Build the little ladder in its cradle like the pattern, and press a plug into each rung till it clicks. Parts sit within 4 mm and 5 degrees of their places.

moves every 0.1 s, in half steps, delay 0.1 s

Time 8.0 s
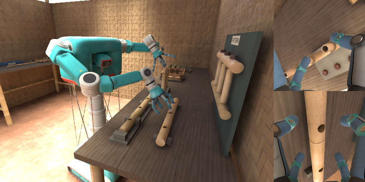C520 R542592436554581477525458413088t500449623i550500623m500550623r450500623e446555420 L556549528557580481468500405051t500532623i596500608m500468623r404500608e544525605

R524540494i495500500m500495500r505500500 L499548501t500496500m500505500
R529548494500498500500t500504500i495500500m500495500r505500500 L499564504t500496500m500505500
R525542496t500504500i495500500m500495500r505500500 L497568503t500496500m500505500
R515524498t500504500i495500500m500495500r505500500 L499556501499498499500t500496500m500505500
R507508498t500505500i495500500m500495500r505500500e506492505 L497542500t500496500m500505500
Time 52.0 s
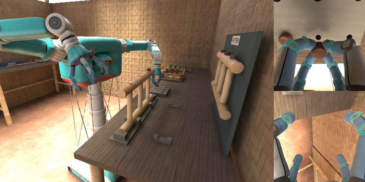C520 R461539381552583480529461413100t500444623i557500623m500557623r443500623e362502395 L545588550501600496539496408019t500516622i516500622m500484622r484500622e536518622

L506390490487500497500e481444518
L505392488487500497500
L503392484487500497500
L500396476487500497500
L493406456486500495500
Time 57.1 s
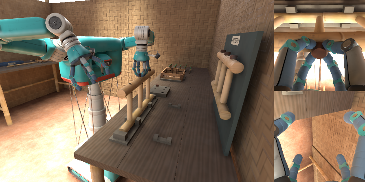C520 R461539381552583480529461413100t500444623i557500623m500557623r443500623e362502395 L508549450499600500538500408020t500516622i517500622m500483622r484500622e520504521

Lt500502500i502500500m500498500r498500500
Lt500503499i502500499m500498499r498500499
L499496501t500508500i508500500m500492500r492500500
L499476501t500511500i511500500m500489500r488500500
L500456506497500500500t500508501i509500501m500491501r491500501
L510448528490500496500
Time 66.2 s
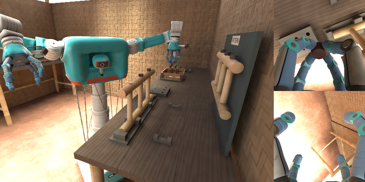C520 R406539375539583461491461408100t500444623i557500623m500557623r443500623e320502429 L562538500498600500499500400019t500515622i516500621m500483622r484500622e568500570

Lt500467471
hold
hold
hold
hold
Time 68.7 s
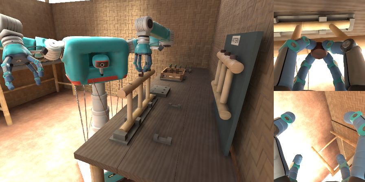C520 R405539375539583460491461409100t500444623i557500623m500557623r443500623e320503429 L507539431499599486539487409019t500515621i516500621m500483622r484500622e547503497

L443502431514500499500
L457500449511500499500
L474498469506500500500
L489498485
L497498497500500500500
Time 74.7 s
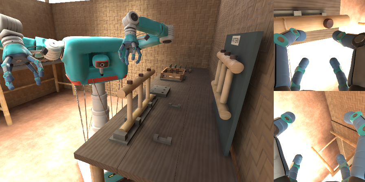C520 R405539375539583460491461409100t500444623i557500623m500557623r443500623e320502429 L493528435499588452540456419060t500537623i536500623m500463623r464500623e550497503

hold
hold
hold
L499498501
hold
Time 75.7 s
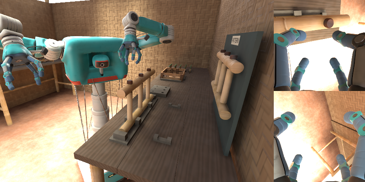C520 R405539375539583460491461409100t500444623i557500623m500557623r443500623e320502429 L493528435499588452540456419060t500537623i536500623m500463623r464500623e550497502

hold
hold
hold
hold
hold
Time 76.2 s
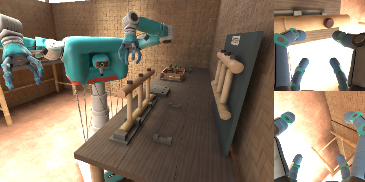C520 R405539375539583460491461409100t500444623i557500623m500557623r443500623e320502429 L493528435499588452540456419060t500537623i536500623m500463623r464500623e550497502

hold
hold
hold
hold
hold
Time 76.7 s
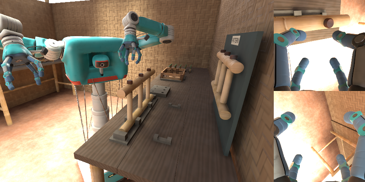C520 R405539375539583460491461409100t500444623i557500623m500557623r443500623e320502429 L493528435499588452540456419060t500537623i536500623m500463623r464500623e550497502

done
